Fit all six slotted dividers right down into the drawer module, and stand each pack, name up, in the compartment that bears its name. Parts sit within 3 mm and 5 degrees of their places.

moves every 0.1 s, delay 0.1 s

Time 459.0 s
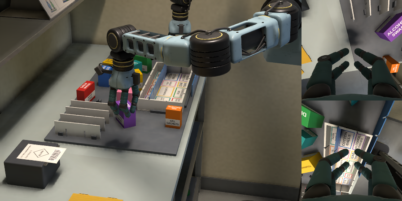C527 R528671694500600500600500502012t519486631i519514631m481514631r481486631e592605734 L477669572500600500545500589011t519514631i519486631m481486631r481514631e530604517

B500506439
B500504449
B500503461
B500502473
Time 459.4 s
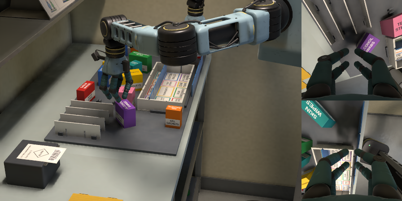C527 R543671706500600500599500484012t519486631i519514631m481514631r481486631e613605735 L471669596500600500560500580011t519514631i519486631m481486631r481514631e514604532

B500502486
hold
hold
hold
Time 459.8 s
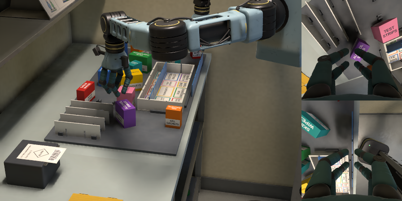C527 R547671710500600500598500479012t519486631i519514631m481514631r481486631e619605734 L471669602500600500564500577011t519514631i519486631m481486631r481514631e509604537

hold
R502502500
R502511501
R503523501
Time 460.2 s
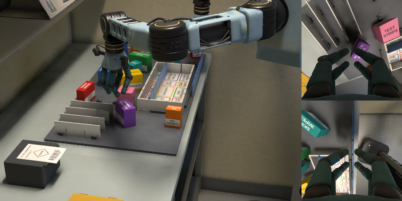C527 R547671710500600500598500479012t519486631i519514631m481514631r481486631e619605734 L471669602500600500564500577011t519514631i519486631m481486631r481514631e509604537

R504532502
R504536502
R504532502
R502525501
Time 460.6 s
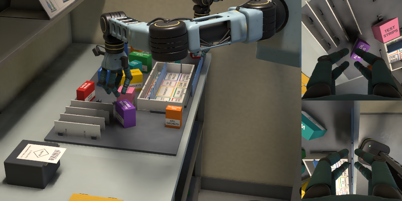C527 R548679710500600500598500479012t519486631i519514631m481514631r481486631e619608734 L471669602500600500564500577011t519514631i519486631m481486631r481514631e509604537

R502518500
R501514500
R501511500
R501508500
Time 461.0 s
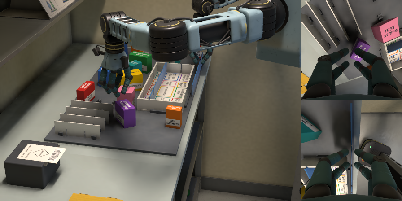C527 R548686710500600500598500479012t519486631i519514631m481514631r481486631e619611733 L471669602500600500564500577011t519514631i519486631m481486631r481514631e509604537

hold
hold
hold
hold
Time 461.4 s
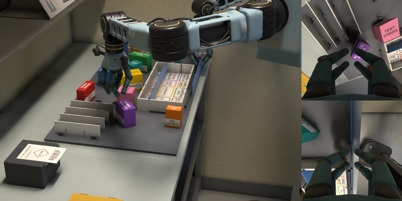C527 R548688710500600500598500479012t519486631i519514631m481514631r481486631e619612733 L471669602500600500564500577011t519514631i519486631m481486631r481514631e509604537

hold
hold
R501500500
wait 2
Rt500504500i500495500m500496500r500505500
R501500500
Rt500504500i500495500m500496500r500506500
Rt500504500i500495500m500496500r500506500
R501500500t500504500i500495500m500496500r500505500
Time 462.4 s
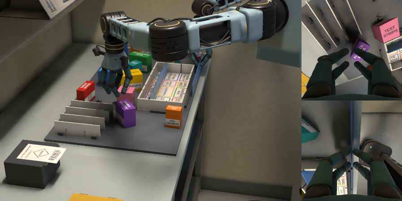C527 R548688711500600500598500479004t519490631i519510631m481510631r481491631e619612733 L471669602500600500564500577011t519514631i519486631m481486631r481514631e509604537

Rt500504500i500501500m500496500r500501499
Rt500502499i500495498m500497499r500506497
Rt500507496i500486493m500488494r500515493
Rt500512493i500477487m500479488r500523487
Rt500514493i500476486m500477487r500525486
R501494500m500478487
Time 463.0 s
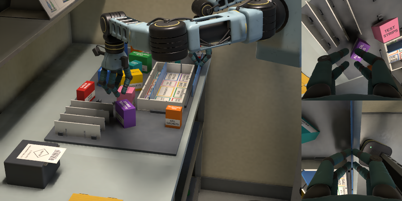C527 R548688711500600500598500479000t519494630i519507631m481507631r481494631e619612733 L471669602500600500564500577011t519514631i519486631m481486631r481514631e509604537

R501486500
R501471499
R499453498r500523486
R494442491
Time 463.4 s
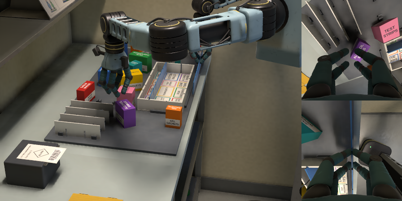C527 R548682710500600500598500479000t519494630i519507631m481507631r481494631e620610734 L471669602500600500564500577011t519514631i519486631m481486631r481514631e509604537

R486440480
R475450466501501500500e466482492
R463466452e449487484
R455482443502501499500e438492476
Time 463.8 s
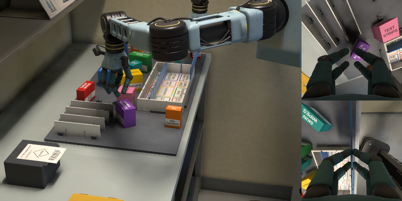C527 R544667705500600501598500478000t519494630i519507631m481507631r481494631e616605733 L471668602500600500564500577011t519514631i519486631m481486631r481514631e509604537

R451493437502501499500
R455504441
R462515450501501500500
R474523464501501501500
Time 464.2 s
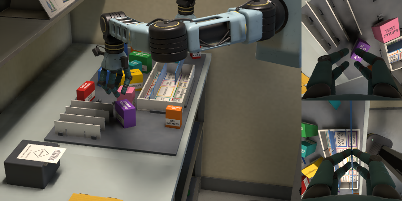C527 R529665687501600503597499477000t519494630i519507631m481507631r481494631e597604725 L470669602500600500564500577011t519514631i519486631m481486631r481514631e509604537

R485525479
R493521490
hold
hold
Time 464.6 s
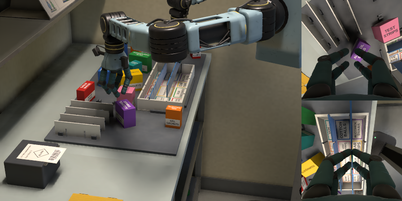C527 R524672679501600504597500477000t519494630i519507631m481507631r481494631e588607717 L471669602500600500564500577011t519514631i519486631m481486631r481514631e509604537

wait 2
R502500500
hold
R502500501499501500500
R501499501498502499500
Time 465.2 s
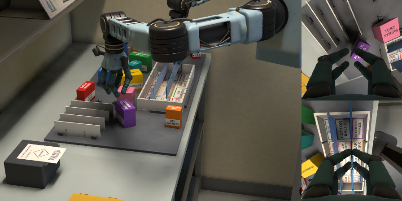C527 R524673679501600504597500477000t519494630i519507631m481507631r481494631e588608717 L471669602500600500564500577011t519514631i519486631m481486631r481514631e509604537

R501500501498501498500
R501500501499499499500
R501502501t500513494m500477486
R501504500500498500500
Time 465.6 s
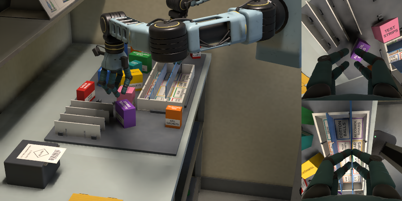C527 R524673679502600502597498476000t519494630i519507631m481507631r481494631e588608717 L471669602500600500564500577011t519514631i519486631m481486631r481514631e509604537

R501505500
R501506500
R501507500
R502507500
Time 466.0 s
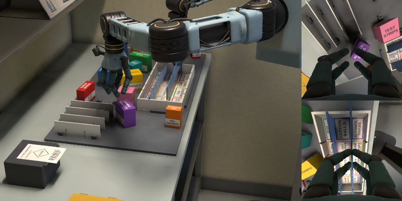C527 R524674679502600502597498477000t519494630i519507631m481507631r481494631e588609717 L471669602500600500564500577011t519514631i519486631m481486631r481514631e509604537

R501507500
R501505499
R501504498
R501504499499500500500
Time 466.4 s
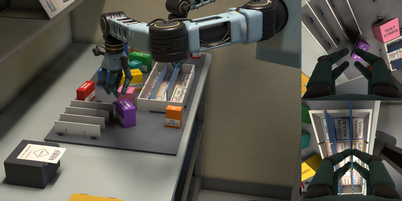C527 R524677679502600502597498478000t519494630i519507631m481507631r481494631e588610717 L471669602500600500564500577011t519514631i519486631m481486631r481514631e509604537

R501506500498500501500
R502507500
R502507500498500501500
R502507501498500500500
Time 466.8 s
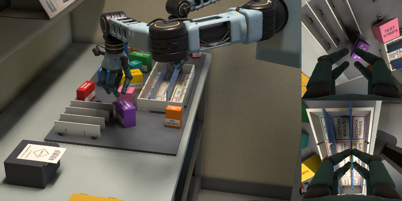C527 R524678679502600501597498477000t519494630i519507631m481507630r481494631e588611717 L471669602500600500564500577011t519514631i519486631m481486631r481514631e509604537

R501507501
R501508501498500500500
R501508501
R502508501
